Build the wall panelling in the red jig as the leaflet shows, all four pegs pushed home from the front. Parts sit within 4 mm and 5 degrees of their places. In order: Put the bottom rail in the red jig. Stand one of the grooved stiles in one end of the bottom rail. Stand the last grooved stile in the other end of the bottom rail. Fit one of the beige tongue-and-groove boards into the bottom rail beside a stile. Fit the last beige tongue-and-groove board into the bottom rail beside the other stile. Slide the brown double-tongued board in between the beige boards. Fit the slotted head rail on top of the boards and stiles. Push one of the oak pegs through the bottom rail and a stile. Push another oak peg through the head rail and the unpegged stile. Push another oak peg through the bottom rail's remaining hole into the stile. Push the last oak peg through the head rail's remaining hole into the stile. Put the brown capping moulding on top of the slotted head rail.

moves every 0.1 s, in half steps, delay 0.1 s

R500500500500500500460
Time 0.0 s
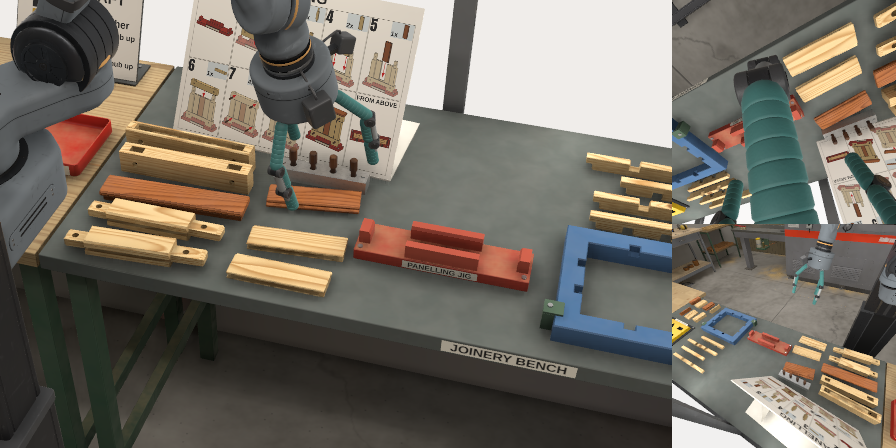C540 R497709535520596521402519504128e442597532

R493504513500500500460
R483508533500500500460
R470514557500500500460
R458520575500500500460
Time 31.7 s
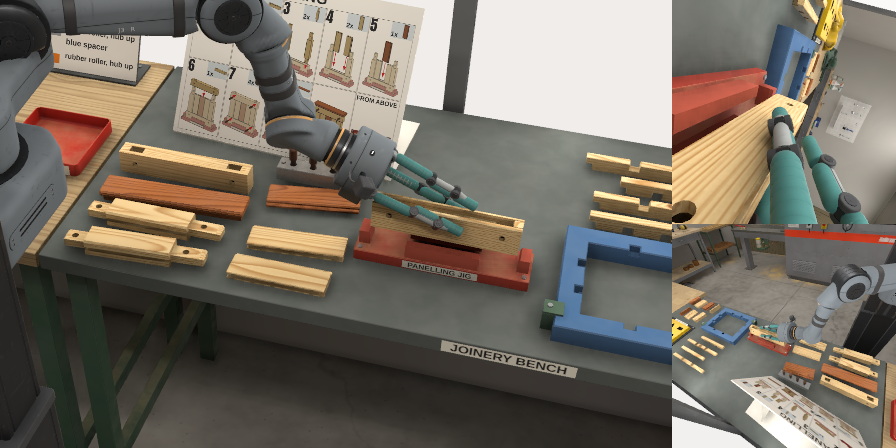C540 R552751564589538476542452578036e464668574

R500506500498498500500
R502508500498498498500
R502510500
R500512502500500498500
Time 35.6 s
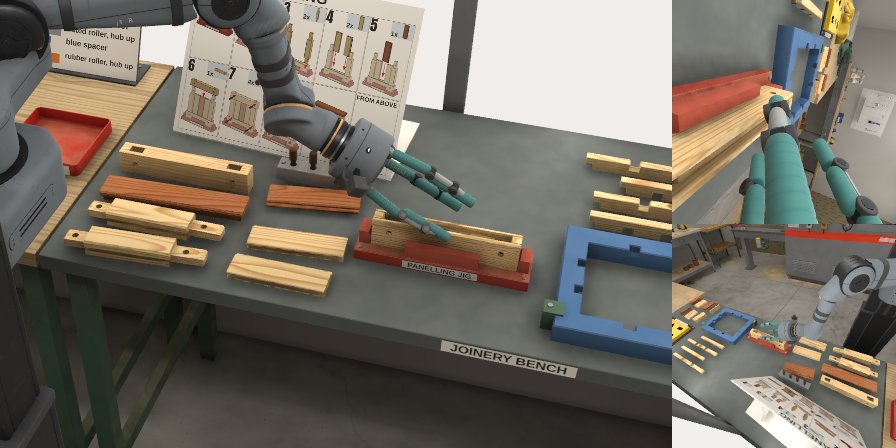C540 R546750564584550477552441561061e463656574

R445490499543528519500
R441492500539530518500
R438494502539530520500
R436496501537532520500
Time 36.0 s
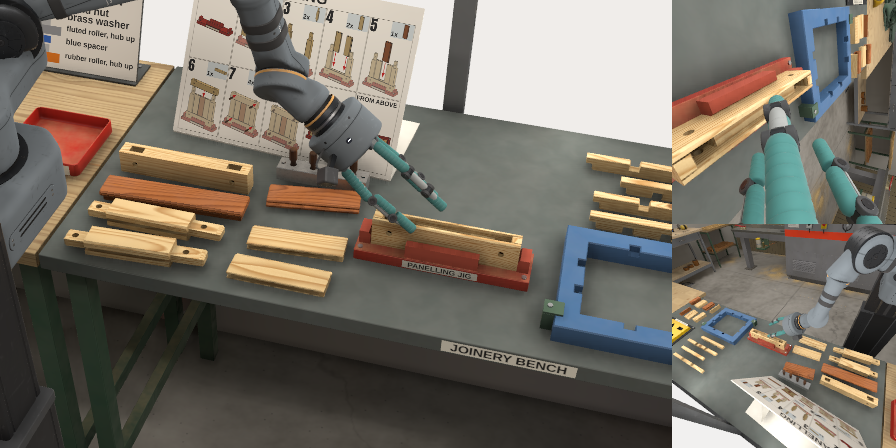C540 R536748564573565479568435533061e460645572

R435496499534536521500
R433496500532536521500
R434496501532536521500
R431498500530538522500
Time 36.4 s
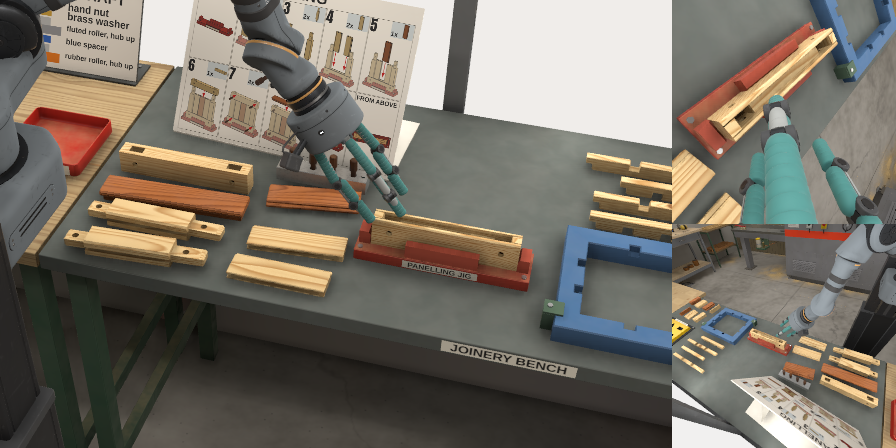C540 R521746564557580482581442497061e456633570

R431498500528540522500
R431500500524542521500
R431500500522542523500
R431502500521542525500
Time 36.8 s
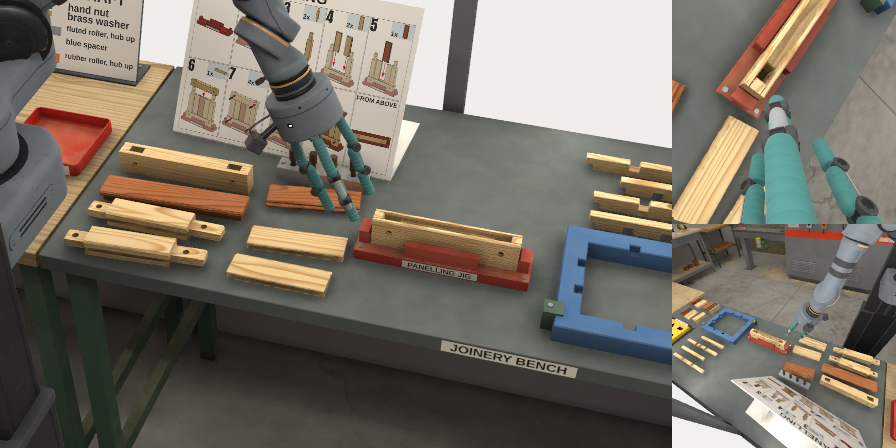C540 R504745564536592485582461458061e456622567

R431504500520544524500
R431504500518544524500
R431506500515542526500
R439506500512536523500
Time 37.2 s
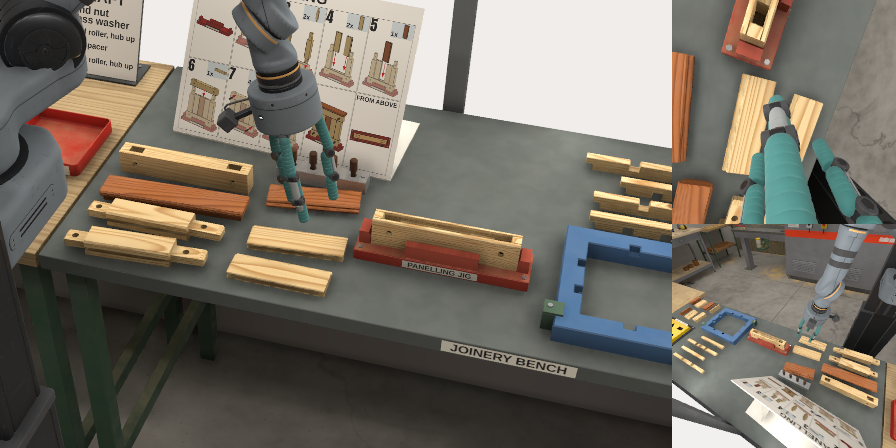C540 R489745564516598490568482429061e462616564

R448506495509532518500
R451506498507530518500
R445506499506532520500
R441508498505536524500
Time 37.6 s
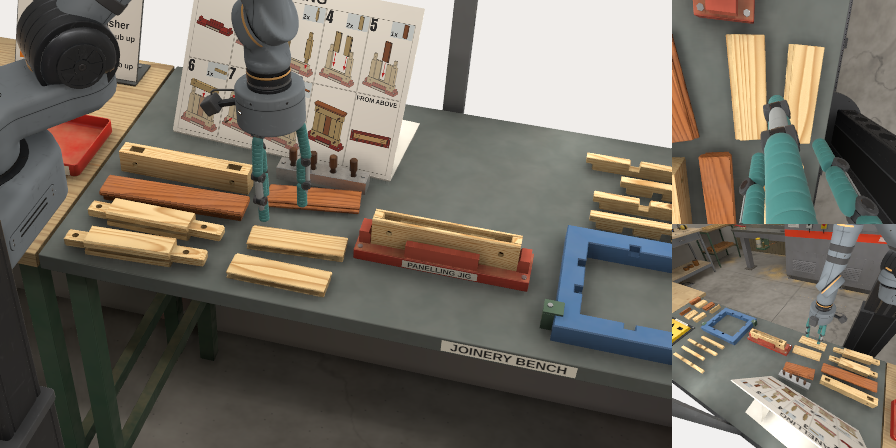C540 R478746564500600493550494413061e465615561

R437508497505538526500
R430506502505542527500
R430506504502544529500
R430506502498544530500
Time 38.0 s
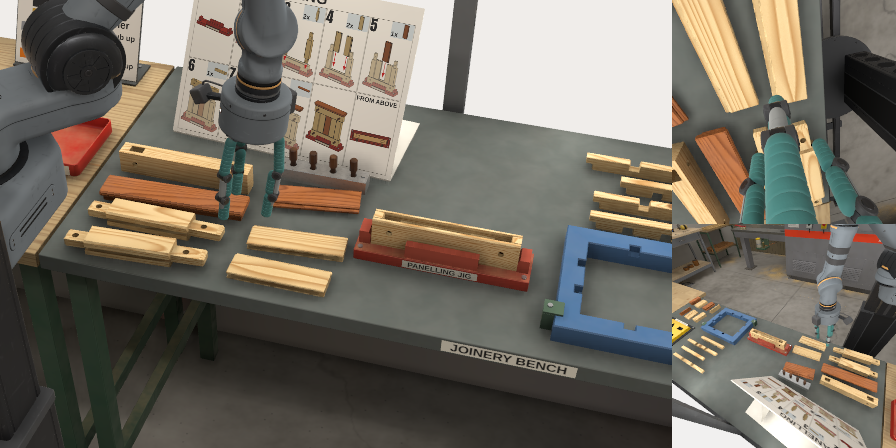C540 R464747564481598499521503402061e469617559

R432508502496544530500
R432508502494542531500
R433510500492542531500
R435512499490542531500
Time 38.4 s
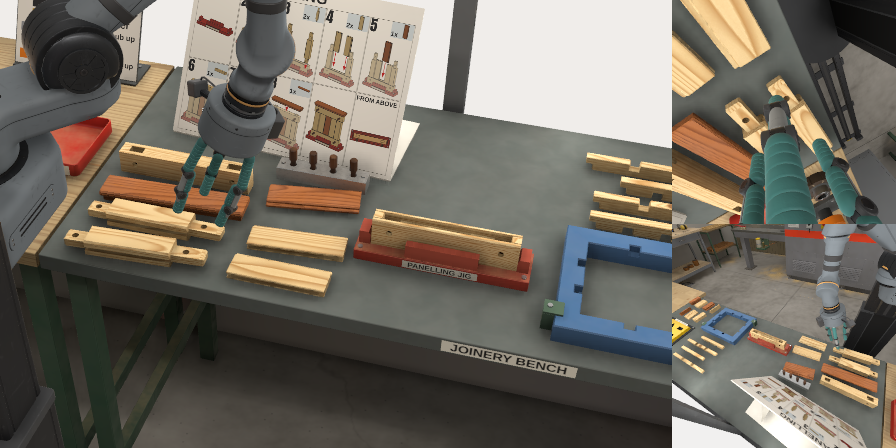C540 R450748564462592503492500400061e473621559

R437512499487540532500
R441514500485538534500
R445516501483536531500
R451520502481532531500
